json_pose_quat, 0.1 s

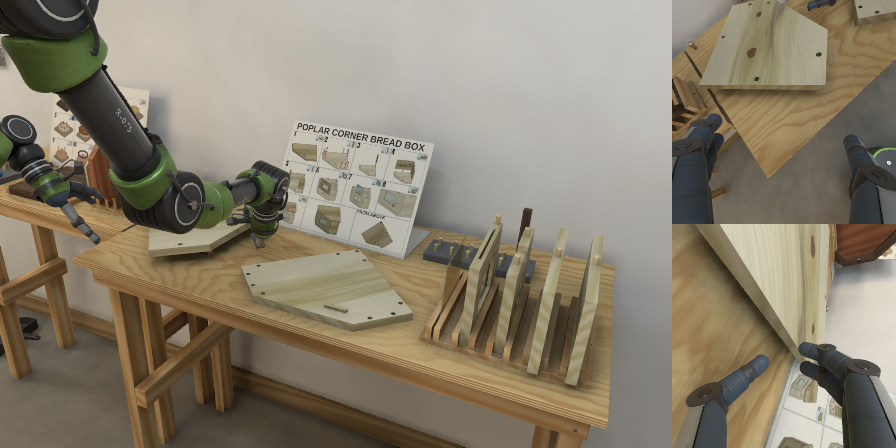R 710 -359 50, 79 34 -51, 47 20 86, 32, tips 0 -25 146, 12 24 146, -12 24 146. L 597 -10 115, 43 -47 -77, -90 -34 -29, 126, tips 0 75 145, 12 -74 147, -12 -74 147. Base. Camera -578 -575 654, 91 0 -42, 1 -100 2
{"right": {"position": [0.710, -0.359, 0.050], "rotation": [0.271, 0.479, 0.726, 0.411], "gripper": 0.032, "thumb": [0.000, -0.025, 0.146], "index": [0.012, 0.024, 0.146], "middle": [-0.012, 0.024, 0.146]}, "left": {"position": [0.597, -0.010, 0.115], "rotation": [0.060, 0.747, -0.573, 0.331], "gripper": 0.126, "thumb": [0.000, 0.075, 0.145], "index": [0.012, -0.074, 0.147], "middle": [-0.012, -0.074, 0.147]}, "base": [0.000, 0.000, 0.000]}

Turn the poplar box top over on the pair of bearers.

{"right": {"position": [0.715, -0.350, 0.042], "gripper": 0.033, "index": [0.012, 0.025, 0.146], "middle": [-0.012, 0.025, 0.146]}}
